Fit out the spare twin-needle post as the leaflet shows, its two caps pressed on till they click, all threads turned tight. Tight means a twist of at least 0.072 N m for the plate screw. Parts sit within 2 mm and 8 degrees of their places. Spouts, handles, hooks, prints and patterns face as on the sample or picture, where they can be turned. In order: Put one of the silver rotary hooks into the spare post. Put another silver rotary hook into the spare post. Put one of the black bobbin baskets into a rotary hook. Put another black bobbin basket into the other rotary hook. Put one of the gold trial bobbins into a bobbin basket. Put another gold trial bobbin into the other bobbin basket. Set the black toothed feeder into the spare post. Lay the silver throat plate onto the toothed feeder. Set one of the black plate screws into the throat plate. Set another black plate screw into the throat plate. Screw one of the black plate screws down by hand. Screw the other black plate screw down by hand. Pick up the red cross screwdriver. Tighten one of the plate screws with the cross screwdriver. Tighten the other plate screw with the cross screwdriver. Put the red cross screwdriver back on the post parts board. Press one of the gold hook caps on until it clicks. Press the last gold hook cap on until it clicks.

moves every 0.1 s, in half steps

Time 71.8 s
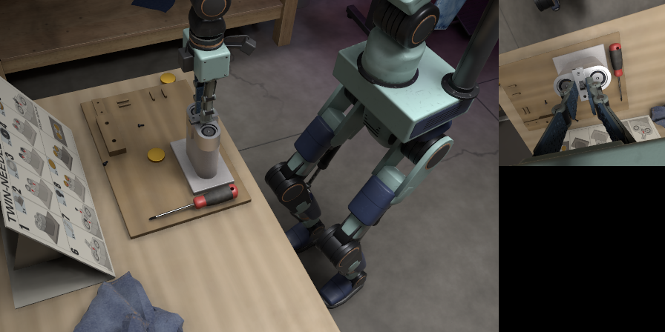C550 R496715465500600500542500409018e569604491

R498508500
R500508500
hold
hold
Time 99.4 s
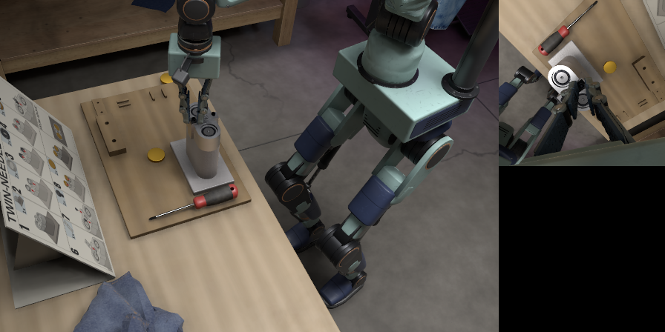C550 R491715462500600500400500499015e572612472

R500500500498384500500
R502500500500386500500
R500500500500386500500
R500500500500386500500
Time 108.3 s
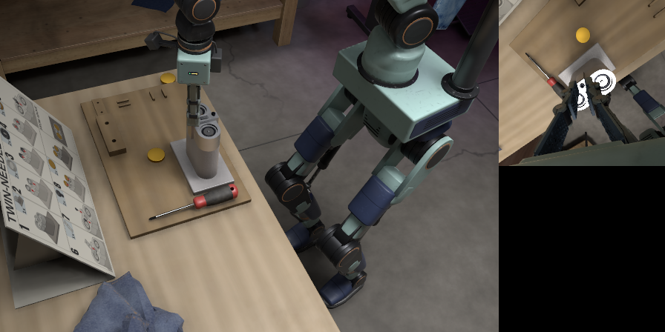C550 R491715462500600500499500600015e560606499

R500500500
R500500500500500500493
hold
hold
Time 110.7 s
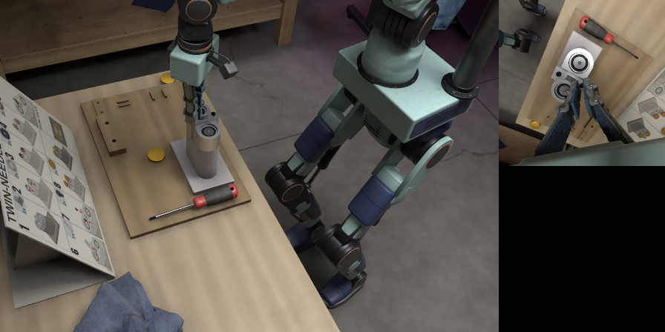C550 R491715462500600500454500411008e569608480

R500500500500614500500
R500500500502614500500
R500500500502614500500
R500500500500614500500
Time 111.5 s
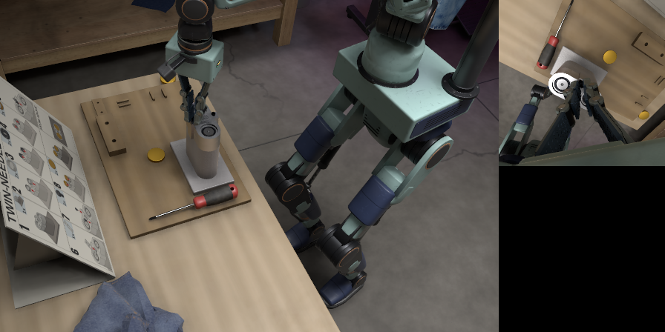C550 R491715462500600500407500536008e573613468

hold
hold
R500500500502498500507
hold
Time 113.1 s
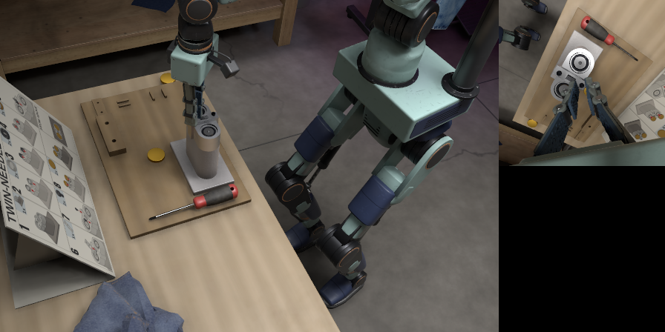C550 R491715462500600500478500402015e568608481

R500500500500386500500
R500500498498386500500
R500500500498388500500
R500500502500386500500
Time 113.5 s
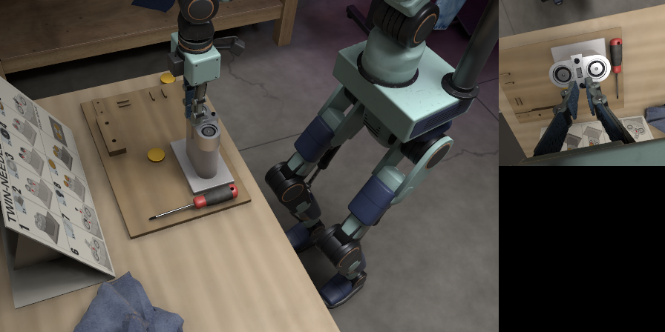C550 R491715462500600500558500419015e566607486

R500500500500386500500
R500500500500386500500
R500500500498386500500
R500500500498386500500
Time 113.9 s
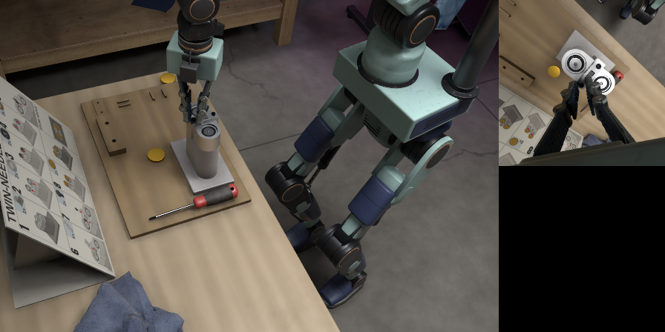C550 R491715462500600500600500491015e564606491

R500502500500388500500
R500502500500386500500e493500512
R500500500500386500500
R500500500498386500500
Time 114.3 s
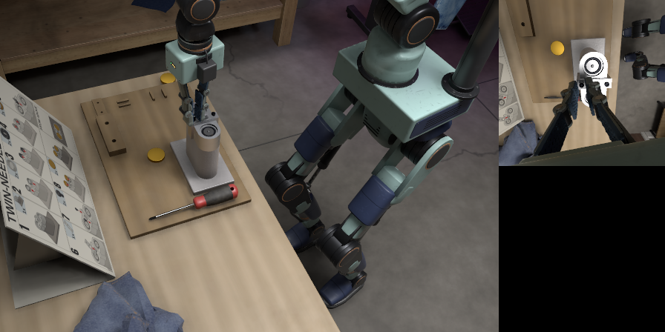C550 R491715462500600500573500568015e562606494

R500500500498386500500
R500500500498386500500
R500502500500394500500
R500500500500434500500
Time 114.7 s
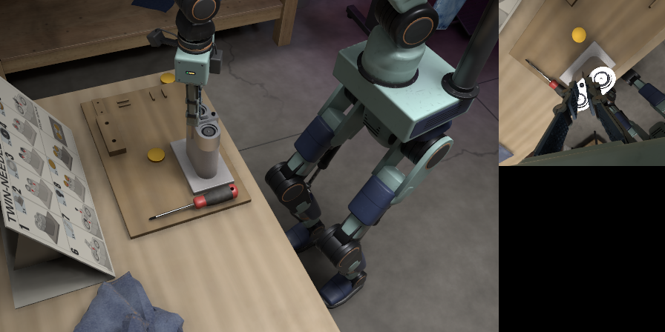C550 R491715462500600500510500599015e560606499

R500500500500474500500
hold
hold
R498502500500502500493
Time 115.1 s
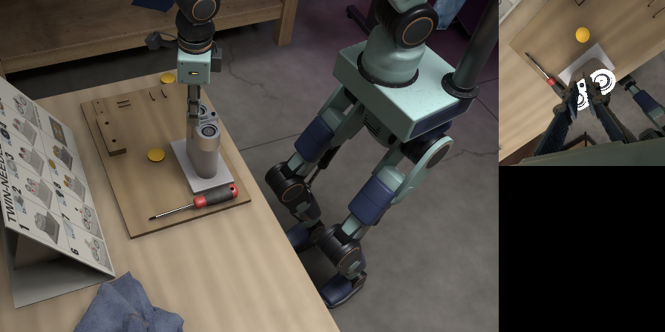C550 R491715462500600500499500600015e560606499

R498502500500510500500
R500502498500548500500
R500500500500588500500
R500502500500608500500
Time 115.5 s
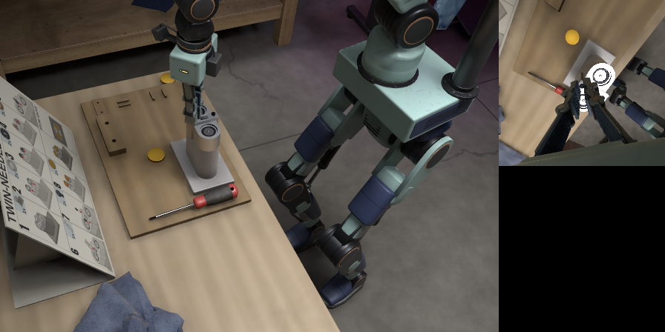C550 R490715463500600500542500591009e560606498

R502502500500612500497
R501502498502612500500
R501502498502612500500
R501502498502612500500e512502472
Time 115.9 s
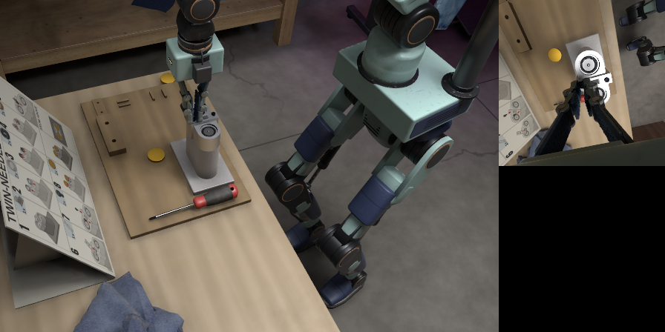C550 R490715463500600500592500539008e563606494

R501502498500612500500
R500502498500612500500
R500502498500612498500
R499502496500612498500
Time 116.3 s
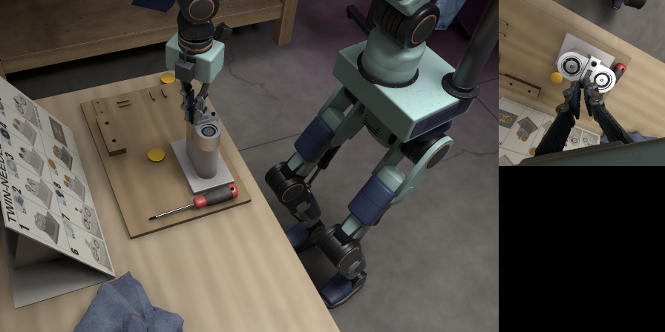C550 R491715463500600500591500459008e565606489

R499502496500614500500
R500502498502614500500
R498502499502612500500
R498502499500612500500e511506470
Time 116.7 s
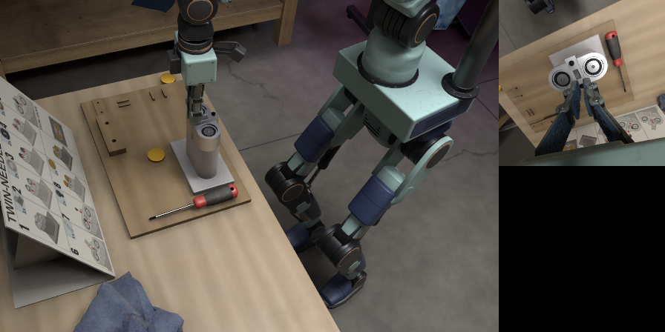C550 R491715462500600500519500402008e567607485

R498502499500614500500
R498502499502612500500
R498502500502612500500
R498502500500612502500
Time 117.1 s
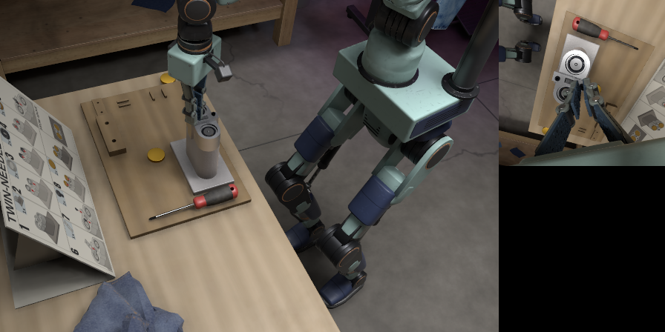C550 R491715462501600500440500420008e569609479

R498502500500614502500
R498502500502612500500
R498502500502612500500
R499502502502612500500
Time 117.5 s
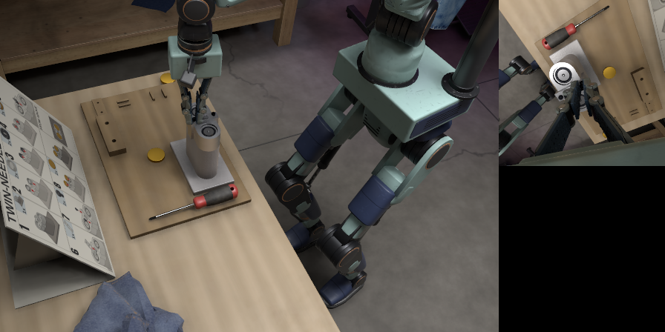C550 R491715462500600500402500481008e571611473

R499502502500604500500e512518466
R500502502500566500500
R500502502502524501500
hold
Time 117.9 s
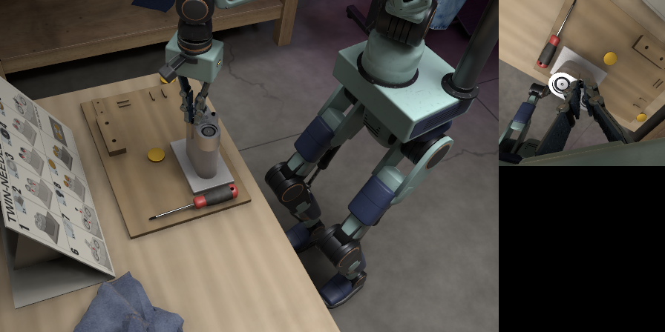C550 R491715462500600500405500531008e573614468

R500502502500500500500
hold
hold
R500502502500500500507
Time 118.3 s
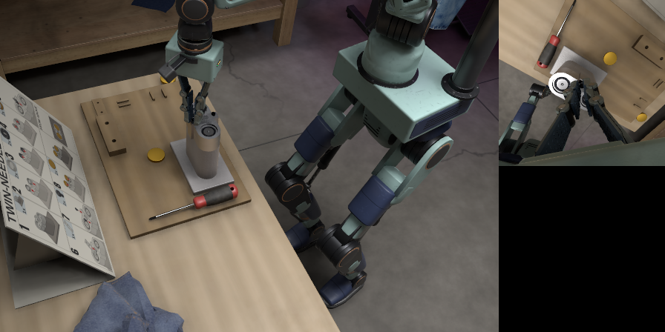C550 R491715462500600500405500531008e573613468

hold
hold
hold
R502502500500490500500
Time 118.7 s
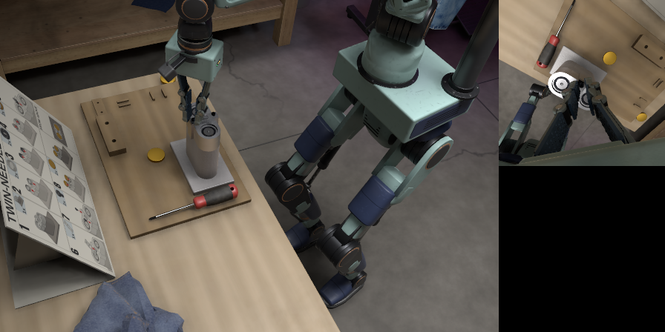C550 R491715462500600499405500531014e573613468

R502502500500452500500
R500502500500410500500
R498502500500390500500
R498502500500388502500
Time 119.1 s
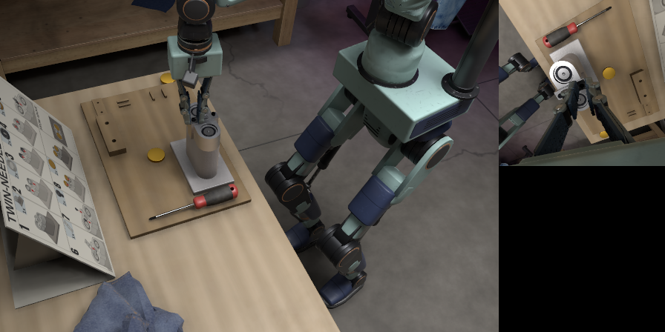C550 R491715462500600500405500467015e571611473

R500502500498386500500
R500502500498386500500
R498502500498388500500
R500502500500388500500
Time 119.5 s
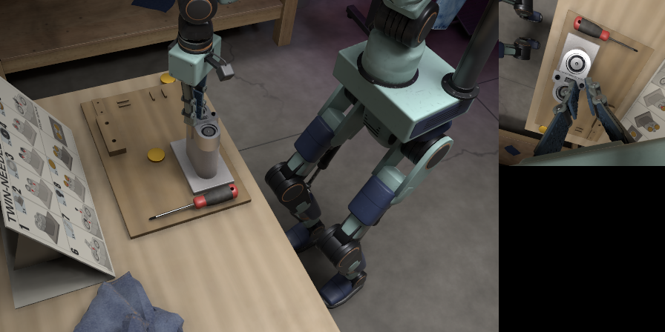C550 R491715462500600500453500412015e569608480

R500502500500388500500
R498502500498388500500
R498502500498388500500e492494518
R500502500500388500500
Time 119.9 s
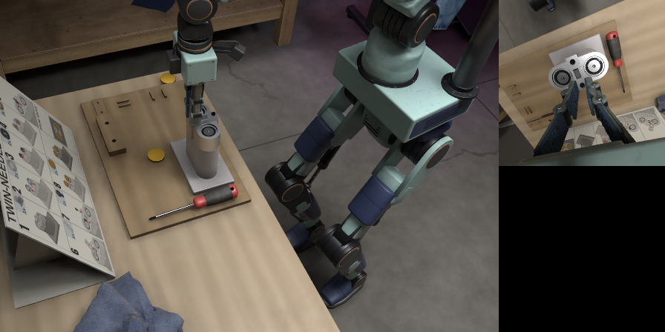C550 R491715463500600500543500410015e567607485

R501500498500388500500
R500500500498388500500
R498500500498388500500
R499500502500386500500
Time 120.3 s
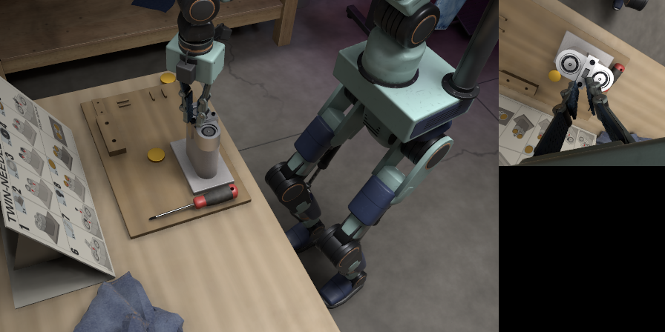C550 R491715462500600499593500462016e565606489

R498502507500388502500
R499504502498386500500
R500502500500388500500
R498502500500388500500
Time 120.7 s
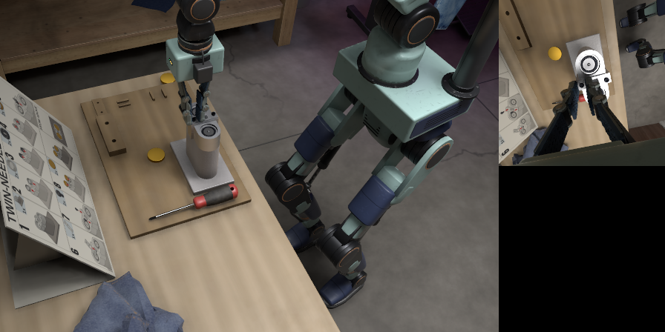C550 R491715462500600500585500552015e562606494

R500502500498386500500
R500502500498388500500e493500514
R500502500498386500500
R500502498500394500500
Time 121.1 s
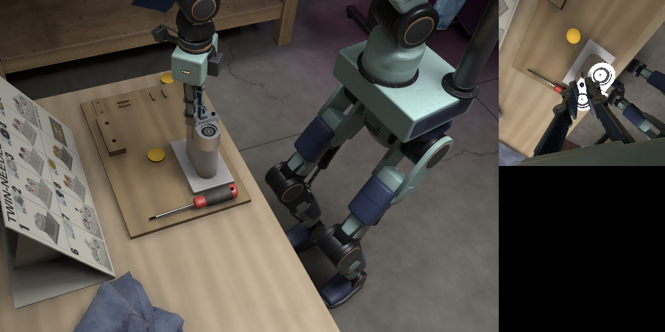C550 R491715462500600500518500598015e561606498

R498502500500434500500
hold
R500502500498496500500
hold
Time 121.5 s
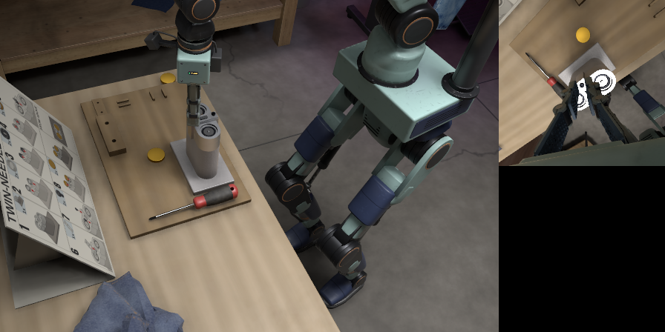C550 R491715462500600500498500600015e560606499

hold
R500502500500502500493
R500504500500508500500
R500504500500546500500
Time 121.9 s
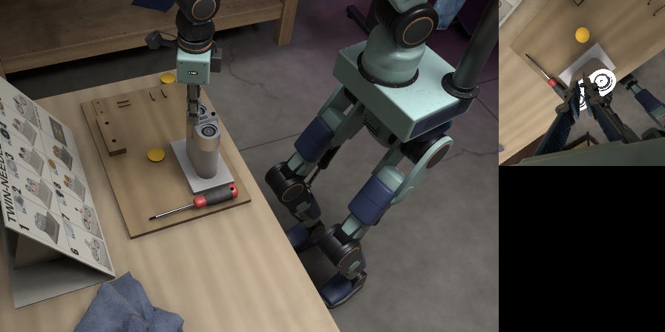C550 R491715462500600499505501600008e560606499

R500504500502588500500
R500504500502608500500
R500504500502612500497
R500504500500610500506
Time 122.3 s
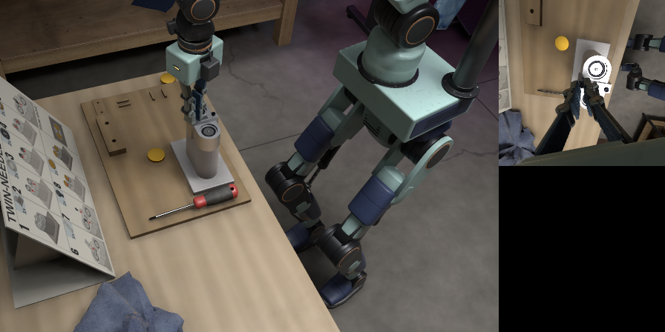C550 R491715463500600500573500568008e562606496

R500504500500612500500
R500502500502612500500
R500502500501612498500
R500502500502610500500
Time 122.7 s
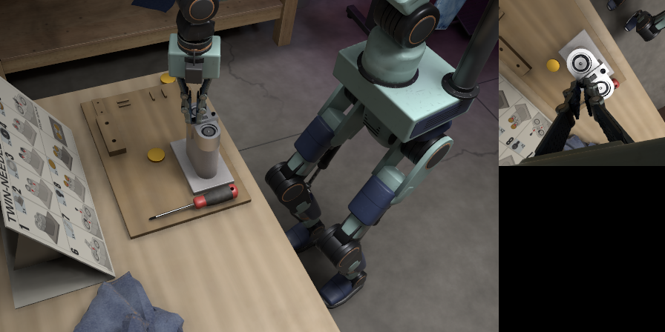C550 R491715463500600500600500493008e563606492

R500502500500612500500e512504472
R500504498500612500500
R500504498500612500500
R500502498502610500500
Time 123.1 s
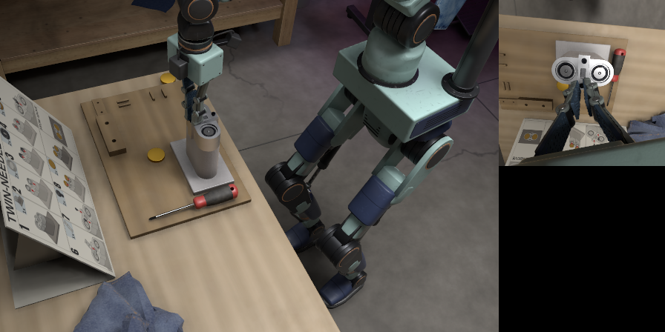C550 R491715463500600500562500422008e566607487

R500502500502610500500
R500502500500610500500
R500502500500610500500
R498502500502610500500
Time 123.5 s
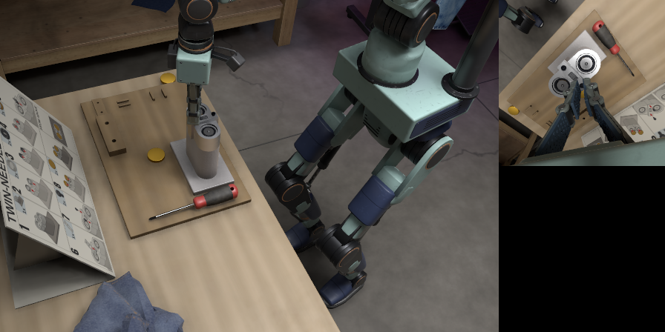C550 R491715462500600499496499400008e568608483

R498502500502610500500
R500504500500610500500
R500504500500610500500e513510468
R500502500502610500500
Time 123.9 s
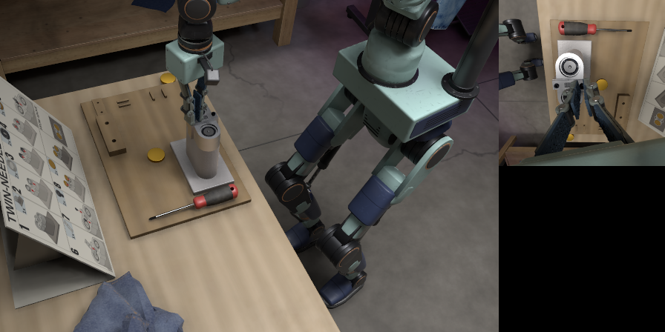C550 R491715462500600499418500443008e570609477

R500502500502610500500
R500502500502610500500
R500502500502610500500
R500502500502610500500
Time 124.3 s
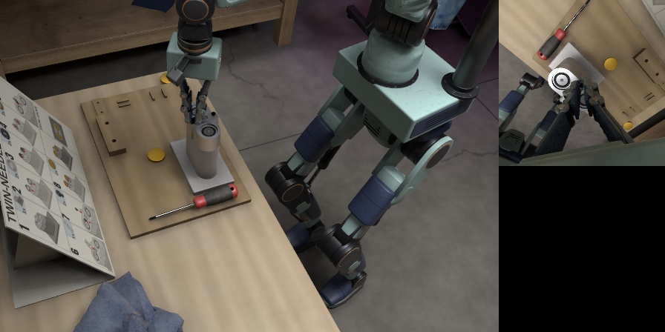C550 R491715462500600500401500511008e572612470

R500502500500602500500
R500502500500564500500
hold
hold
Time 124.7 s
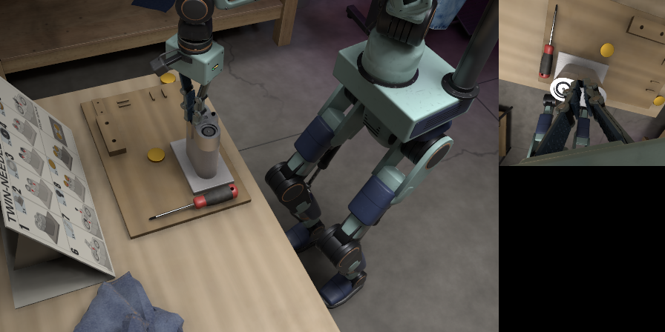C550 R491715462500600500418500557008e573614466

R500502500500500500500
hold
R500502500500500500510
R500502500500500500507
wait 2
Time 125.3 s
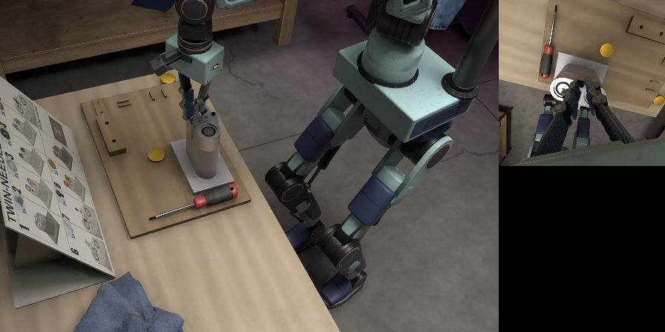C550 R491715462500600500418500557015e573614466

hold
hold
R502492500500490500500
R502480501500476500500
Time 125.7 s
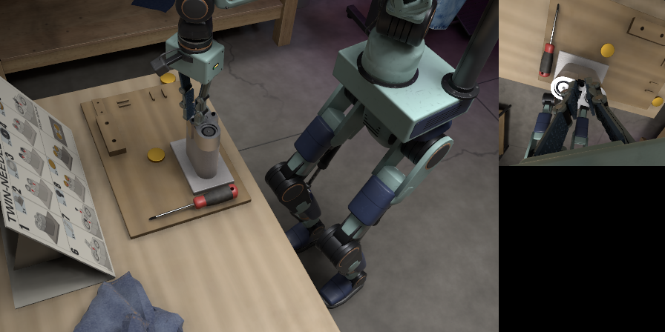C550 R491715462500600500416500555015e573614467

R502480501500448500503e506486517
R504488501498418500500e502484524
R505494503500400500500
R507494504500396500500
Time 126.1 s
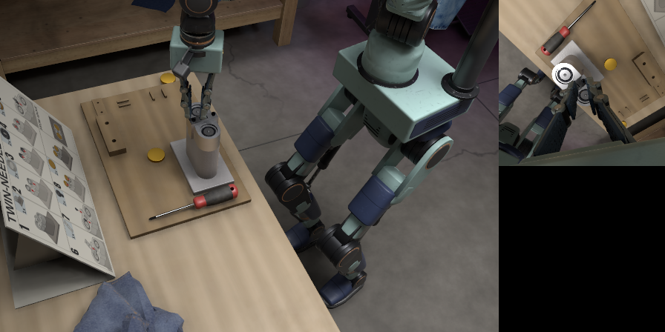C550 R492711463500600500400500493018e574611472

R507496504498394500500
R507498502498394500500
R507500502500392500500
R507500502500392500500
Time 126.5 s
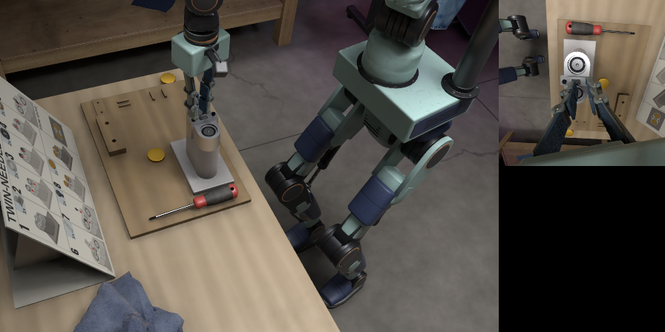C550 R493711464500600500428500431018e573607479

R507500502500392500500
R505498503498394500500
R507500502498394500500
R507500504500392500500
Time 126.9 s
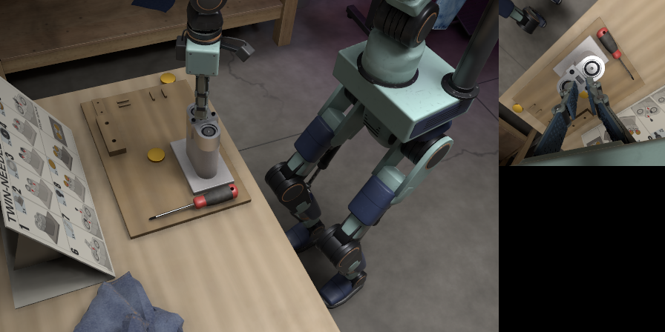C550 R495711464500600500509500400018e572605486

R507500502500392500500
R507500502500392500500
R505500503500394500500e499494515
R507502502498394500500
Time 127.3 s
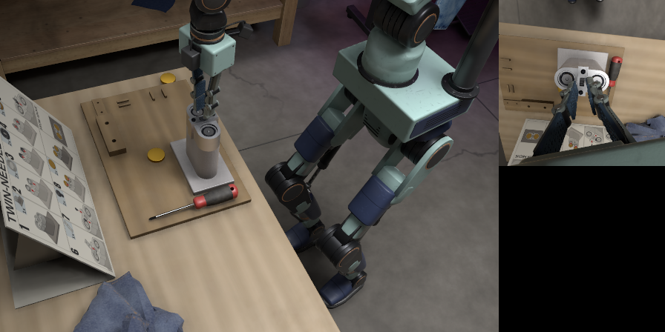C550 R496711465500600500578500437018e571603490

R507502502498392500500
R505502505500392500500
R505500503500392500500
R506502501500392500500
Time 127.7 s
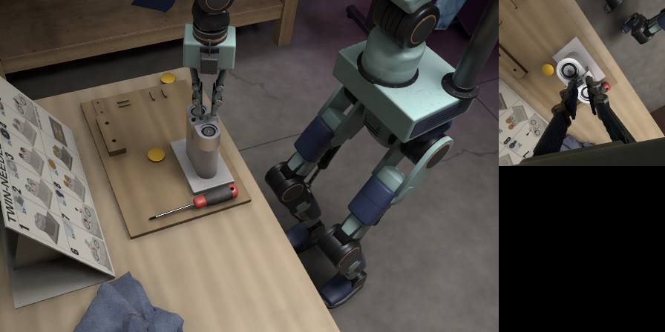C550 R497711466500600500599500513018e570602494

R507502502500394500500
R507502504500392500500
R507502502498392500500
R507502502498394500500
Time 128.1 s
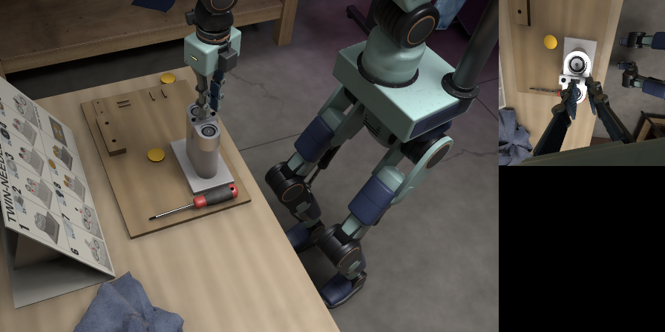C550 R499712466500600500560500580018e570601498

R507502504500398500500
R507502504500406500500e504498507
R509504504500430500500
R509504502500458500500
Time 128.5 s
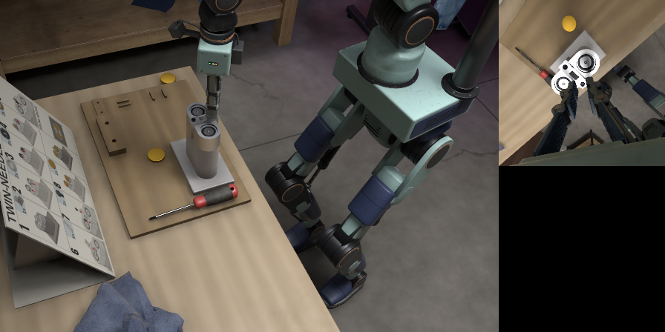C550 R501712467500600500504500600018e570601500

R505504503500480500500
hold
R500500500
hold
hold
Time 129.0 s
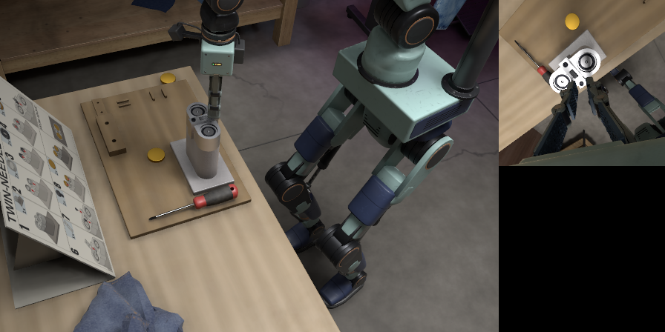C550 R501713467500600500499500600018e570601501

R500506500
R500510498
R500510498
R500506500498500500489
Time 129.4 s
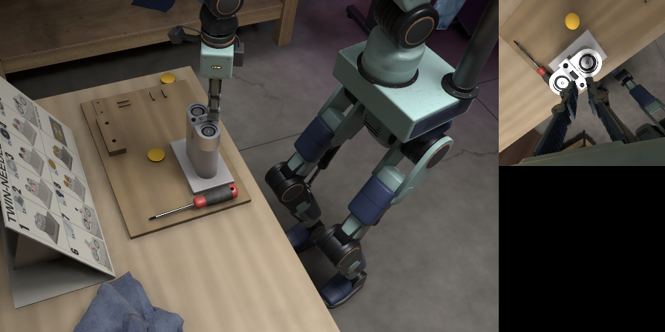C550 R501714467500600500499500600018e570601500

hold
hold
hold
R500500500500508500500
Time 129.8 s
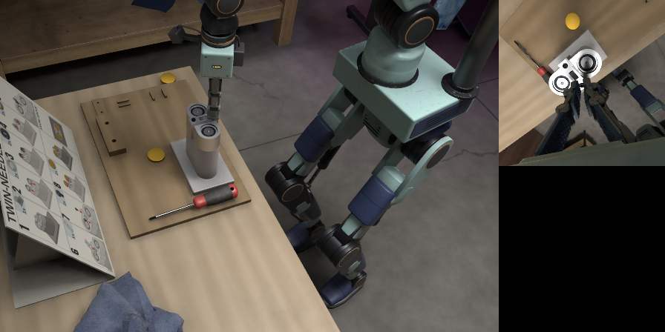C550 R501715467500600499500501600008e570601500

R500500500502548500500
R500500500502590500500
R500500500500612500500
R500500500500616500500
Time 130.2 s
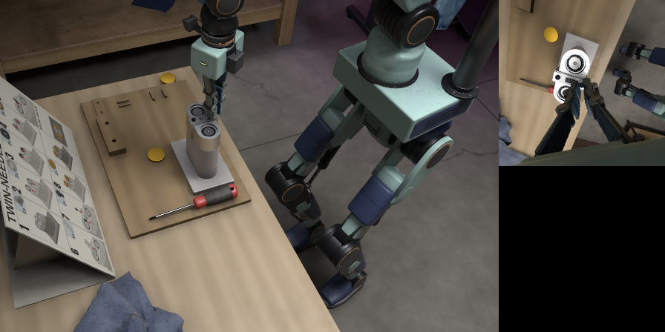C550 R501715467500600500552500585008e571601499

R500500500500614498500
R500500500500616498500
R500500500502616500500
R500500500502614500500
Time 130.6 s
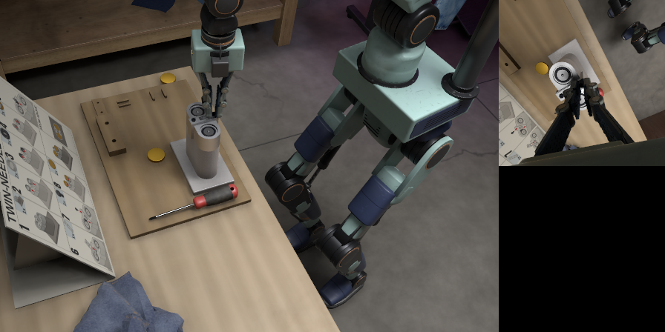C550 R501715467500600500600500506008e572601496

R500500500502614500500
R500500500500616500500
R500500500500616500500e509502477
R500500500500616498500
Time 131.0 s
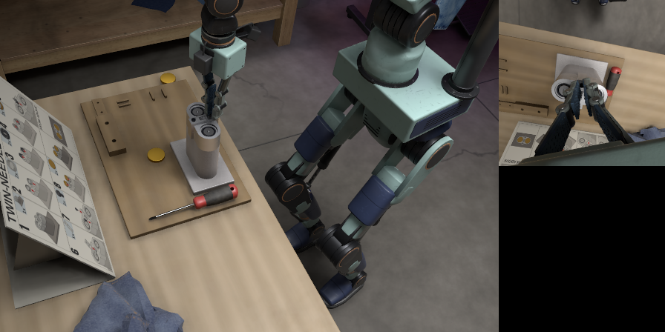C550 R501715467500600500569500428008e574602492

R500500500501616498500
R500500500502616500500
R500500500502616500500
R500500500500616500500
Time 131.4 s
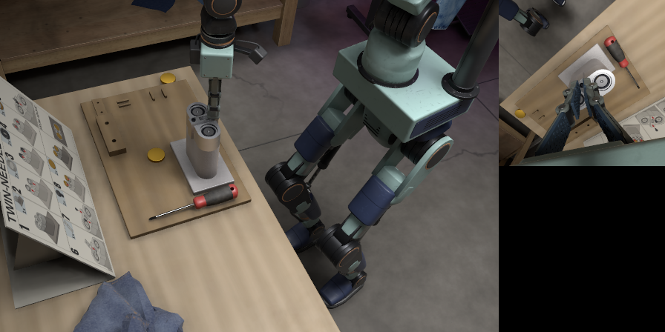C550 R501715467500600500490500400008e575602488

R500500500500616500500
R500500500500614500500
R500500500502614500500e511508470
R500500500502614500500
